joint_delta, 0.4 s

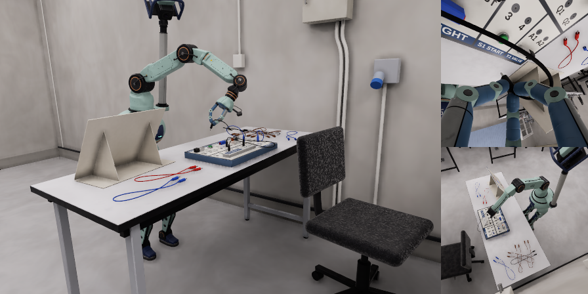R joints -14 52 65 -33 85 105, 537 3 921, -27 -60 -76, 27 -80 54, 7, tips 0 -17 147, 9 3 144, -9 2 143. Torso joints 277. Base. Camera 1603 -1239 1174, -62 75 -23, 78 63 -3

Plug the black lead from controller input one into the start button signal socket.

R531571382473506728493t500500500i490498496m509500495 B500500500
